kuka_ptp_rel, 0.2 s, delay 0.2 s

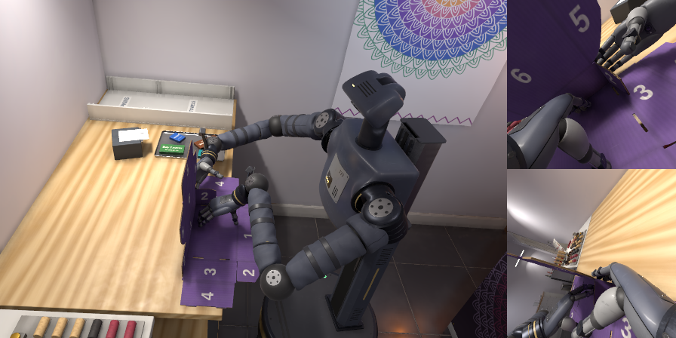R joints 33 54 -41 93 139 -48 26, 519 -152 939, -30 95 6, 89 30 -35, 96, tips 15 -12 123, 21 104 125, 4 106 125, -13 109 121, -28 104 102. L joints 60 14 -74 112 25 -98 73, 480 -46 865, 5 -1 -100, -99 15 -5, 96, tips 15 14 122, 21 -106 124, 4 -106 126, -13 -107 122, -28 -104 102. Torso joints 628. Base. Camera 587 858 1834, -18 -76 -62, -98 15 9

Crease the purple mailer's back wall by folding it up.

R: PTP_REL {A1 3.42, A2 -0.25, A3 -2.99, A4 -2.36, A5 0.77, A6 -1.40, A7 2.12}
L: PTP_REL {A1 0.10, A2 -0.01, A3 0.12, A4 -0.03, A5 0.16, A6 -0.05, A7 -0.09}
L: GRIP(89.1)
L: SET_thumb({thumb_x 0.2, thumb_y -1.3, thumb_z 0.3})
L: SET_middle({middle_x -0.1, middle_y -1.2, middle_z -0.3})
SET_torso({t1 -1.3})
